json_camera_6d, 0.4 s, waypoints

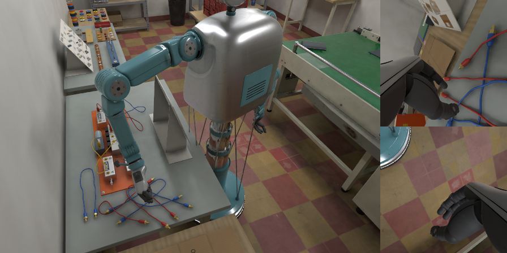R 503 35 1760, 59 79 18, -38 7 92, 25, tips 15 27 124, 21 67 125, 4 67 126. L -166 289 1058, 36 68 64, -21 -62 76, 23, tips 15 -19 124, 15 -71 126, 6 -44 74. Base. Camera 1795, 2 -75 -67
{"right": {"position": [0.503, 0.035, 1.760], "rotation": [-0.713, 0.610, -0.345, -0.384, 0.072, 0.921], "gripper": 0.025, "thumb": [0.015, 0.027, 0.124], "index": [0.021, 0.067, 0.125], "middle": [0.004, 0.067, 0.126]}, "left": {"position": [-0.166, 0.289, 1.058], "rotation": [-0.911, 0.405, 0.079, -0.208, -0.616, 0.760], "gripper": 0.023, "thumb": [0.015, -0.019, 0.124], "index": [0.015, -0.071, 0.126], "middle": [0.006, -0.044, 0.074]}, "base": [0.000, 0.000, 0.000]}

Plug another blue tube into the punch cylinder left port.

{"right": {"position": [0.503, 0.035, 1.760], "rotation": [-0.713, 0.610, -0.345, -0.383, 0.072, 0.921], "gripper": 0.025, "thumb": [0.015, 0.027, 0.124], "index": [0.021, 0.067, 0.125], "middle": [0.004, 0.067, 0.125]}, "left": {"position": [-0.087, 0.284, 1.087], "rotation": [-0.674, 0.728, 0.127, -0.443, -0.536, 0.719], "gripper": 0.015, "thumb": [0.015, -0.027, 0.124], "index": [0.015, -0.067, 0.126], "middle": [0.006, -0.044, 0.075]}, "base": [0.000, 0.000, 0.000]}
